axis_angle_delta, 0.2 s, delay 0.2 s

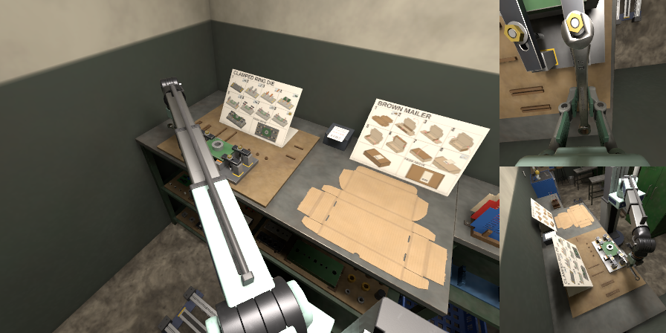R 805 -486 121, 0 0 -100, 10 99 0, 17. Base. Camera 2 102 792, 41 -59 -70, -83 -56 0

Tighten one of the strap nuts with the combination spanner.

position: -0.7 -0.1 0.1; rotation: -0.10 0.15 0.98 0.1; gripper: 0.9
base: 0.0 0.0 0.0
